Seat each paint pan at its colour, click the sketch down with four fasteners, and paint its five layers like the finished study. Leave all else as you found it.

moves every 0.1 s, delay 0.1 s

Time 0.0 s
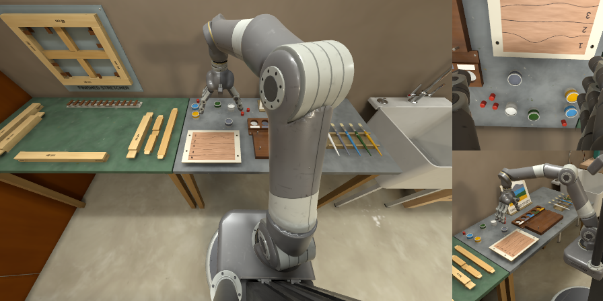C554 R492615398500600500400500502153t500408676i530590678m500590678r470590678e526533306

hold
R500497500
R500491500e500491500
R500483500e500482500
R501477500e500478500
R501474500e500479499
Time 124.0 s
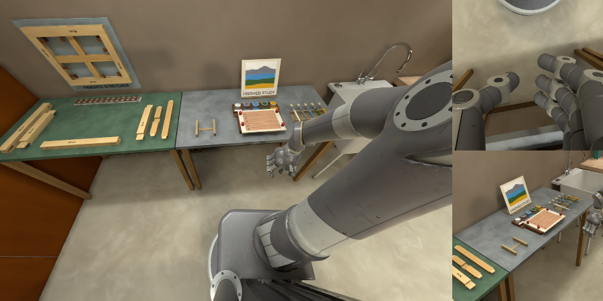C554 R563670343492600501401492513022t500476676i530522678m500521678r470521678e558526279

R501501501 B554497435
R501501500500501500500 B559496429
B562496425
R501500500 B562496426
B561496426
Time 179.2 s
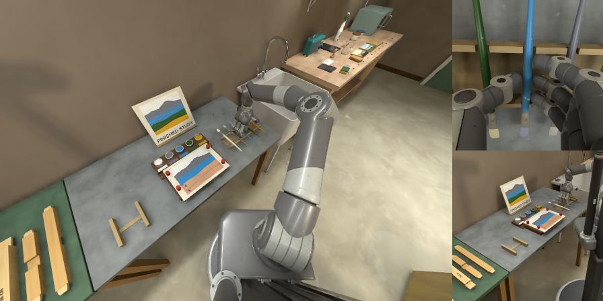C554 R525685425494600495425492434014t500480675i530516678m500517678r470517678e570581346

Ri500508500
hold
R500498500i500504501
R500491500t500500501i500502501
R503484502i500500501
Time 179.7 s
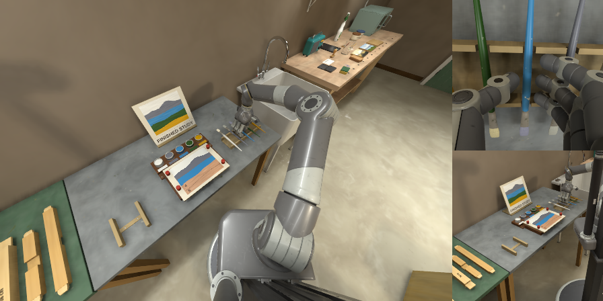C554 R525685425494600495425492434022t500477675i530525678m500521678r470521678e570581346

R514483512i500497500
R525486522i500496500
R525493521
R517498515
R507499507
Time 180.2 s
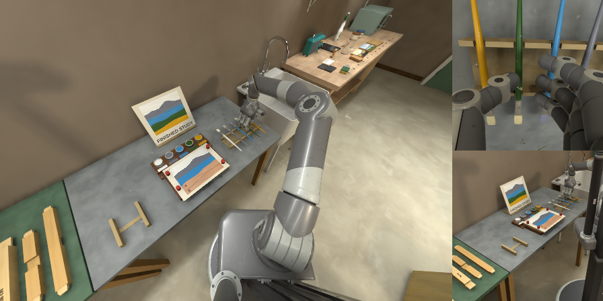C554 R534678433494600494425492434022t500476676i530522678m500521678r470521678e569581347

R502500502
R501501500
hold
hold
R500504500
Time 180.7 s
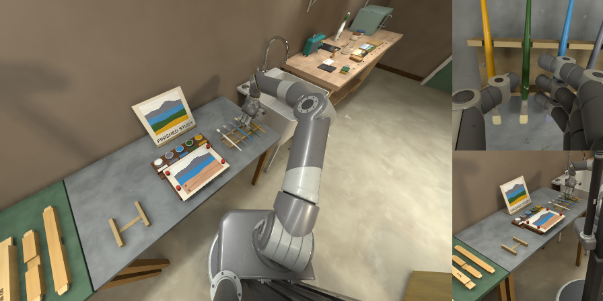C554 R535678434494600495425492434022t500477676i530522678m500521678r470521678e569583347

R501508500
R501513500e504508501
R500515500501500500500t500505500i500495500m500496500r500496500e505509502
R500513500t500506500i500494500m500495500r500495500
R500508500i500494500r500495500
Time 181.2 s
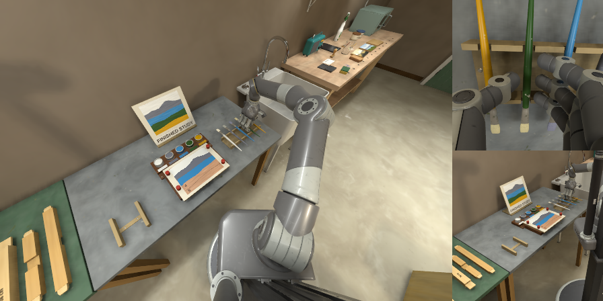C554 R535683434494600495425492434021t500477676i530521678m500521678r470521678e570586348

R500504500t500506500i500494500m500495500r500495500
Rt500506500i500494500m500495500r500495500
Rt500501500i500494500m500495500r500495500
Rt500509496i500495497m500496498r500496498
Rt500525487i500487493m500488494r500488494
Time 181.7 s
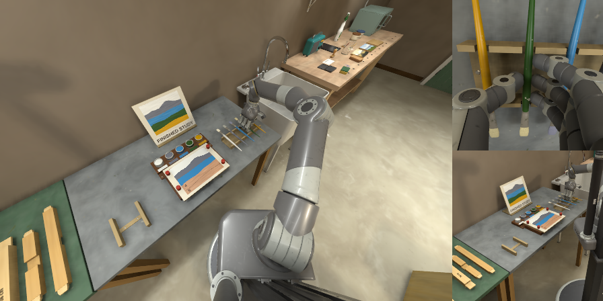C554 R535685434494600495425493434009t500482677i530514679m500515679r470515679e571587349

Rt500539476i500480490m500481491r500481491
R500499500t500540474i500479490m500480490r500479490
R500492500t500534480i500481492m500482492r500481492
R499483499499500500500t500529484i500484493m500485493r500484493
R494471496498501501500
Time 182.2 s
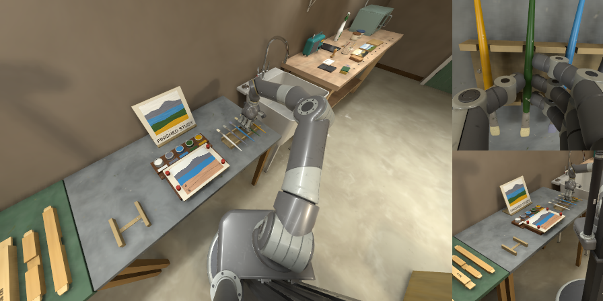C554 R535683434494600495425492434006t500485675i530513678m500514677r470514678e570586348

R485464491495503502500
R471469481489506504500t500531483i500483493m500483493r500483493
R457481473483508506500
R450488470480510506500t500534480i500480491m500481492r500480491e479511511
R449491468480510507500t500537477i500478490m500479491r500478490
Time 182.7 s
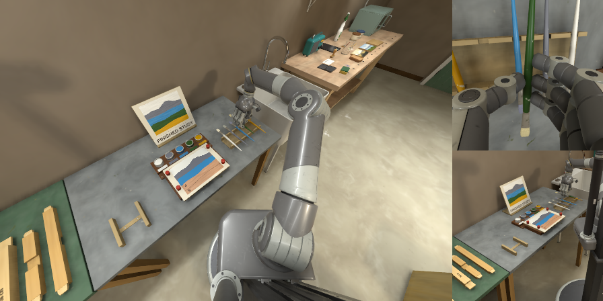C554 R523669426487597481421479443006t500485675i530513678m500514677r470515678e564581349

R450491467480510507500t500539475i500477489m500478490r500477489
R451492467480510507500
R450492468480510507500
R450492467480511508500
R451491467481511508500
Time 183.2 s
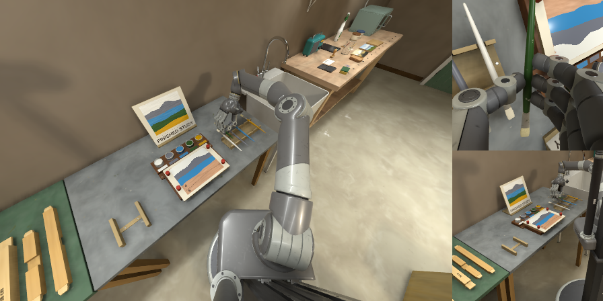C554 R493663406468580449417451475006t500486675i530513678m500514677r470514678e556587353

R451491467481510508500e501516505
R450492467480510507500
R450493467480510507500
R452493467481510508500
R456495469482510508500
